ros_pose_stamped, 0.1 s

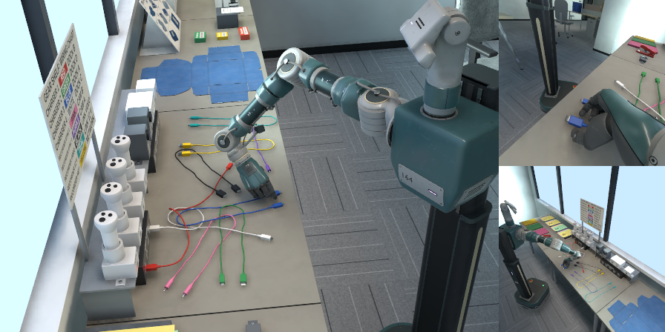R 153 -510 14, -44 12 -89, 26 97 0, 17, tips 16 24 124, 15 69 125, 6 43 74, -10 40 66, -22 39 60. Base. Camera 1038 721 1168, -45 -69 -57, -82 58 -5
pose: {position: {x: 0.1525, y: -0.5095, z: 0.0143}, orientation: {x: -0.128, y: -0.964, z: -0.031, w: 0.230}}
gripper: {position: 0.0166}
thumb: {thumb_x: 0.0162, thumb_y: 0.0244, thumb_z: 0.1242}
index: {index_x: 0.0154, index_y: 0.0687, index_z: 0.1253}
middle: {middle_x: 0.0062, middle_y: 0.0434, middle_z: 0.0740}
ring: {ring_x: -0.0099, ring_y: 0.0399, ring_z: 0.0661}
little: {little_x: -0.0216, little_y: 0.0387, little_z: 0.0596}
base: {forward: 0.0000, left: 0.0000, turn_left: 0.000}

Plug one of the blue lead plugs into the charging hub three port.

pose: {position: {x: 0.1513, y: -0.5092, z: 0.0115}, orientation: {x: -0.128, y: -0.964, z: -0.032, w: 0.230}}
gripper: {position: 0.0009}
thumb: {thumb_x: 0.0153, thumb_y: 0.0283, thumb_z: 0.1242}
index: {index_x: 0.0155, index_y: 0.0646, index_z: 0.1252}
middle: {middle_x: 0.0066, middle_y: 0.0437, middle_z: 0.0747}
ring: {ring_x: -0.0100, ring_y: 0.0400, ring_z: 0.0656}
little: {little_x: -0.0214, little_y: 0.0387, little_z: 0.0596}
base: {forward: 0.0001, left: 0.0000, turn_left: 0.000}
